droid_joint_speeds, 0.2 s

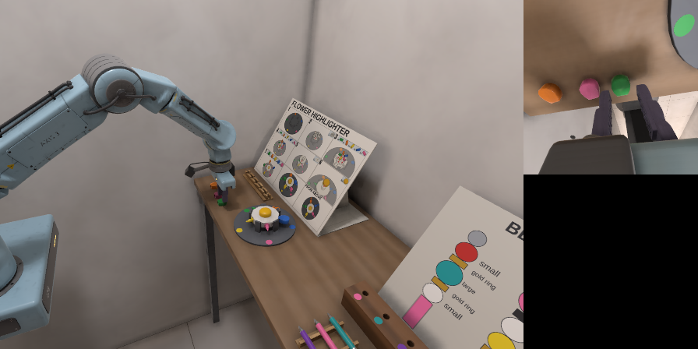R joints -6 54 12 80 -28 56 6, 654 130 37, -1 0 -100, 1 -100 0, 31. Torso joints 501. Base. Camera 403 -667 596, 38 77 -51, 90 -43 3

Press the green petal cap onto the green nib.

[0.04, 0.04, 0.05, 0.04, 0.00, -0.11, -0.08, 0.56, 0.000, 0.000, 0.000, 0.00]
